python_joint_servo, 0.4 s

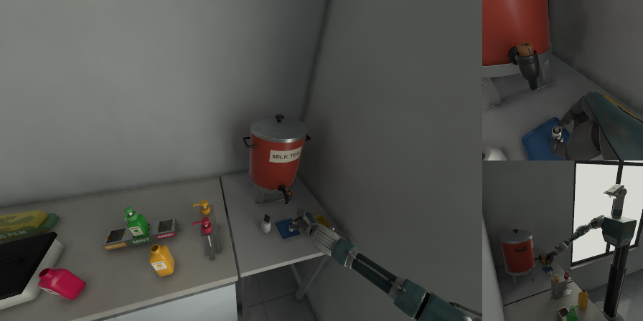R joints -15 56 -10 106 9 -43 108, 489 -380 58, 46 33 -83, 57 -82 0, 10, tips 15 28 125, 15 62 126, 7 45 63, -10 43 56, -22 41 51. Torso joints 846. Base. Camera 136 -30 724, 78 -22 -58, -28 -96 0
arm.servo_j([-0.257, 0.984, -0.166, 1.846, 0.155, -0.749, 1.887])
arm.gripper.move(0.010)
arm.move_thumb(0.015, 0.028, 0.125)
arm.move_index(0.015, 0.062, 0.126)
arm.move_middle(0.007, 0.045, 0.063)
arm.move_ring(-0.010, 0.043, 0.056)
arm.move_little(-0.022, 0.041, 0.051)
torso.move(0.846)
base.move(0.000, 0.000, 0.000)

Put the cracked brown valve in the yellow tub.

arm.servo_j([-0.294, 1.054, -0.132, 1.907, 0.194, -0.777, 1.921])
arm.gripper.move(0.021)
arm.move_thumb(0.015, 0.022, 0.125)
arm.move_index(0.015, 0.072, 0.126)
arm.move_middle(0.006, 0.044, 0.071)
arm.move_ring(-0.010, 0.041, 0.063)
arm.move_little(-0.021, 0.039, 0.057)
torso.move(0.847)
